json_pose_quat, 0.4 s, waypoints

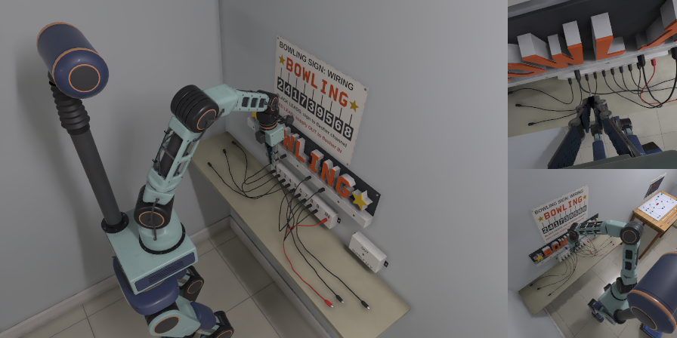R 516 59 253, 17 1 -99, 5 -100 0, 11. Base. Camera -145 -784 1205, 41 60 -68, 83 -56 1
{"arm": {"position": [0.516, 0.059, 0.253], "rotation": [0.005, -0.996, -0.026, -0.084], "gripper": 0.011}, "base": [0.000, 0.000, 0.000]}

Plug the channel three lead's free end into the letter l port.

{"arm": {"position": [0.556, 0.008, 0.236], "rotation": [0.000, -0.996, -0.005, -0.088], "gripper": 0.000}}
